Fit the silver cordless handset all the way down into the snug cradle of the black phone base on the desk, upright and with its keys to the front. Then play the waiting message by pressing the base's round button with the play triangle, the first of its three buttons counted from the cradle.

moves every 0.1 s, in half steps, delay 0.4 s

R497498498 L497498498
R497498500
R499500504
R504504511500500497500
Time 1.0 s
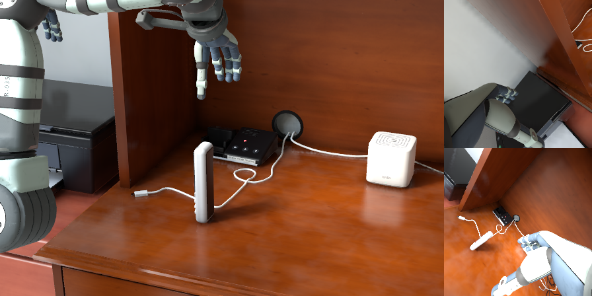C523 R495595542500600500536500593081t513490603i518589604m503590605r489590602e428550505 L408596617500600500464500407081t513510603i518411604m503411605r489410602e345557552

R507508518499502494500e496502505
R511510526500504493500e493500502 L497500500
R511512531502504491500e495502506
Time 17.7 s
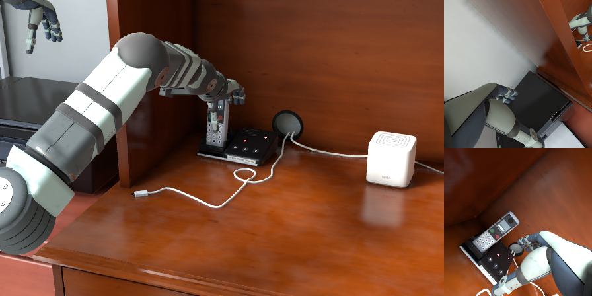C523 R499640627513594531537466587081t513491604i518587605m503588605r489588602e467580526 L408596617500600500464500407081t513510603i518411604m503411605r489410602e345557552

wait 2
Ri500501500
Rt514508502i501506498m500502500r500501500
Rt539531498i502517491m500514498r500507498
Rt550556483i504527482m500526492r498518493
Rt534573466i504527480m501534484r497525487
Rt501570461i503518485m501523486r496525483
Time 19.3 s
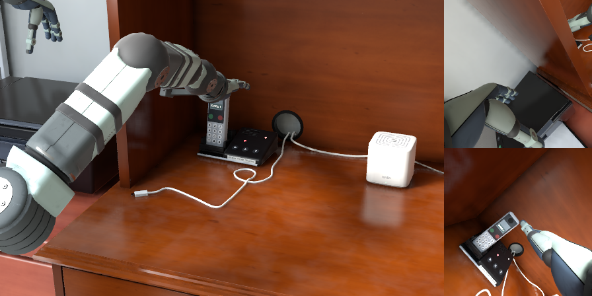C523 R499640627513594531537466587022t550585564i522617586m504623591r485617587e467580526 L408596617500600500464500407081t513510603i518411604m503411605r489410602e345557552

Rt493496501
Rt498498501m500500494
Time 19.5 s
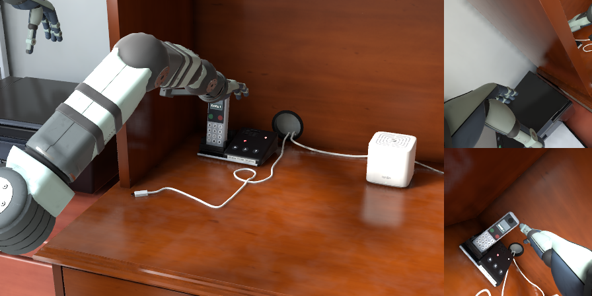C523 R499640627513594531537466587000t543578574i524606595m505564603r488575601e467580526 L408596617500600500464500407081t513510603i518411604m503411605r489410602e345557552

R498500499t500498500m500501496r500500497
R502516497
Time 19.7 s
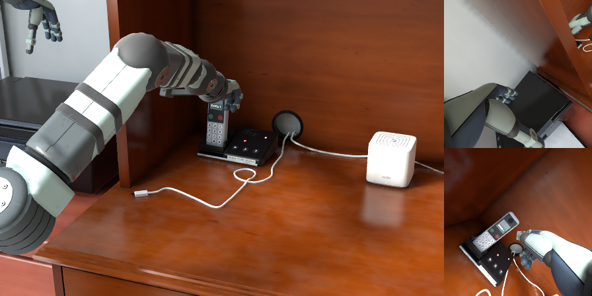C523 R499640627513594531537466587000t531570579i525599599m504533564r491531563e467580526 L408596617500600500464500407081t513510603i518411604m503411605r489410602e345557552

R508538496t500499500m500501498
R512562497t500499500m500500499
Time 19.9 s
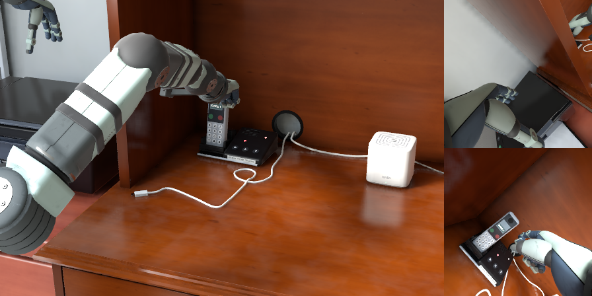C523 R499640627513594531537466587000t527568579i524594602m505533558r492532552e467580526 L408596617500600500464500407081t513510603i518411604m503411605r489410602e345557552

R514576501500502500500
R509578504
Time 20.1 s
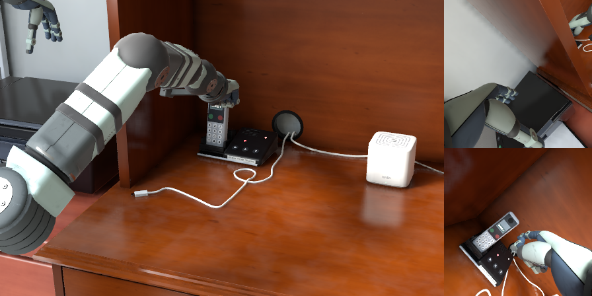C523 R499641627513594531537466587000t527567579i524593602m505533555r492532550e467580526 L408596617500600500464500407081t513510603i518411604m503411605r489410602e345557552

R503570510
R498556509
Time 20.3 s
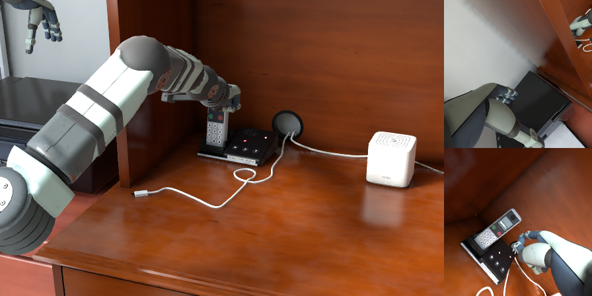C523 R501646627513594531537466587000t527566579i524593602m505534554r492531550e469584527 L408596617500600500464500407081t513510603i518411604m503411605r489410602e345557552

R495538506
R495516504
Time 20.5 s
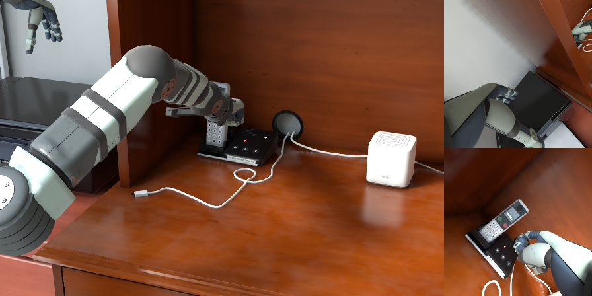C523 R503655627513594531538466586000t528566579i524593602m505534554r492531549e470589530 L408596617500600500464500407081t513510603i518411604m503411605r489410602e345557552

R497502500
hold
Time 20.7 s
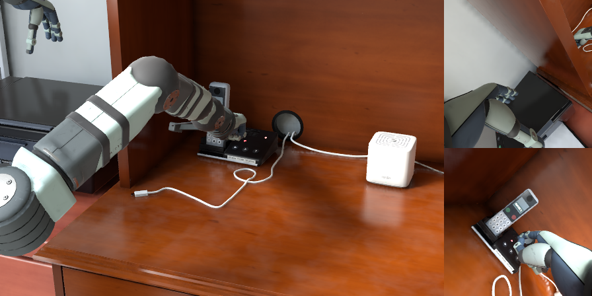C523 R503663629513594531538466586000t528565579i524592602m505534554r492531549e470594532 L408596617500600500464500407081t513510603i518411604m503411605r489410602e345557552

hold
R497510500
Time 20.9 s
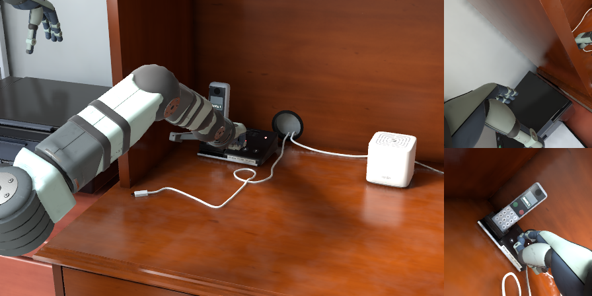C523 R503667630513594531537466586000t528565579i524592602m505534554r492531549e470596533 L408596617500600500464500407081t513510603i518411604m503411605r489410602e345557552

R499522502
R497524500
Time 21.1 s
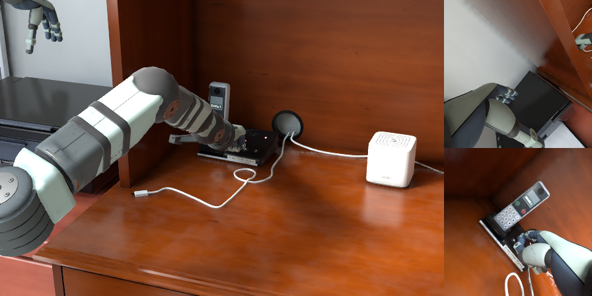C523 R503667630513594531537466586000t528565579i524592602m505534554r492531549e470596533 L408596617500600500464500407081t513510603i518411604m503411605r489410602e345557552

R497516500
R497510498
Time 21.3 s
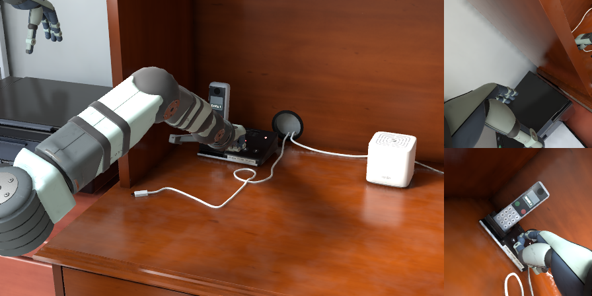C523 R503667630513594531537466586000t528565579i524592602m505534554r492531549e470596534 L408596617500600500464500407081t513510603i518411604m503411605r489410602e345557552

hold
R498504499
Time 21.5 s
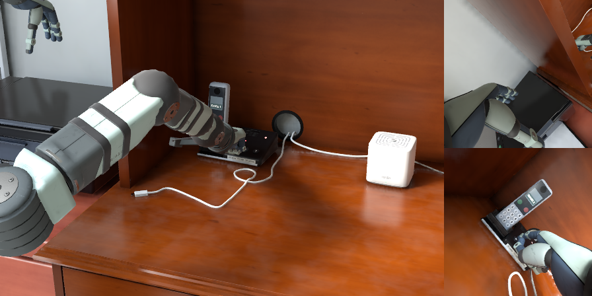C523 R503670630513594531537466586000t528565579i524593602m505534554r492531549e470598535 L408596617500600500464500407081t513510603i518411604m503411605r489410602e345557552

L498500499
Ri500496501
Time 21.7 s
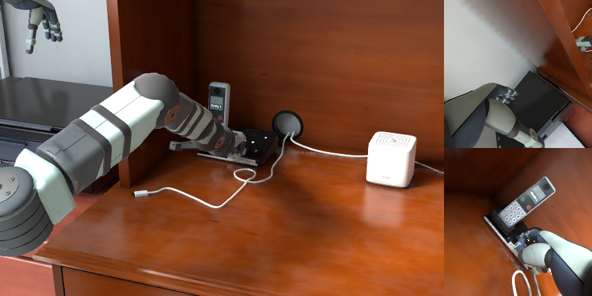C523 R503671630514594532537465586000t528565579i524595601m505534554r492531549e470599535 L408596617500600500464500407081t513510603i518411604m503411605r489410602e345557552

hold
Ri500495502
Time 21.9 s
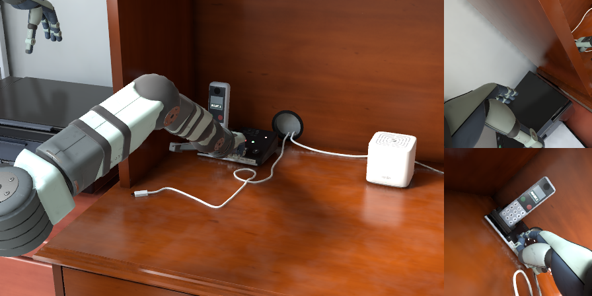C523 R503671630514594532537465586000t528565579i524596601m505534554r492531549e470599535 L408596617500600500464500407081t513510603i518411604m503411605r489410602e345557552

Ri500494502
hold
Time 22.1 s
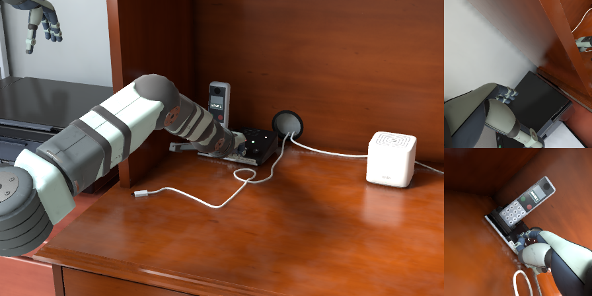C523 R503671630514594532537465586000t528565579i525596601m505534554r492531549e470599535 L408596617500600500464500407081t513510603i518411604m503411605r489410602e345557552

Ri499493502
hold
hold
